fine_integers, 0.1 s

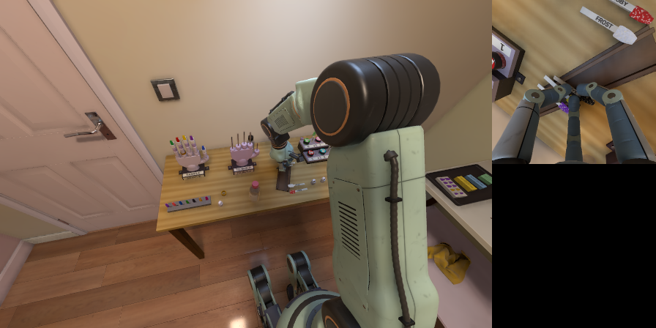R 483 -118 716, -1 -31 -95, 5 95 -31, 10, tips 0 -13 147, 11 7 147, -11 6 146. Base. Camera 83 187 1301, 61 -19 -77, -30 -95 0
48321,-11787,71625,-854,-30972,4965,981,0,-1311,14690,1139,662,14654,-1080,615,14615,0,0,0

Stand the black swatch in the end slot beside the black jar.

48334,-11790,71466,-855,-30968,4957,877,0,-1020,14694,952,572,14661,-969,548,14691,-7,-16,0
